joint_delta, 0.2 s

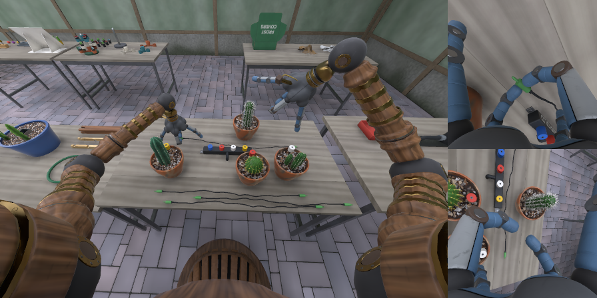R joints 55 70 -58 119 81 -93 90, 681 -201 356, 37 41 -83, 80 -59 6, 25, tips 0 -22 163, 144 0 159, 0 22 163, -144 0 159. L joints 48 62 -79 90 60 -97 -132, 750 296 52, 6 0 -100, 98 20 6, 8, tips 0 13 162, 123 0 174, 0 -14 161, -129 0 169. Torso joints 307. Base. Camera 114 2 746, 63 2 -77, 3 -100 0

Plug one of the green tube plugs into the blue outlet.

R500500500500500500500501t500500500i503500498m500501500r497500498 L494485525570458490659492t500495496i495500503m500510493r508500505 B500500500
